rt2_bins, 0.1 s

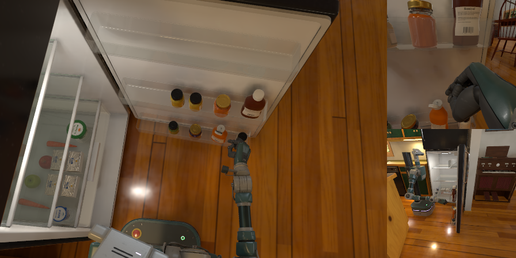R 558 -289 450, 57 46 -68, 81 -46 37, 0, tips 21 44 80, 18 48 124, 6 43 74, -10 41 67, -22 38 60. Camera 169 -164 1827, 30 3 -95, 9 -100 0

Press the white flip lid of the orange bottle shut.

0 128 132 110 127 130 132 255 128 128 128 128 128 128 128 128 128 128 128 128 128 128 128
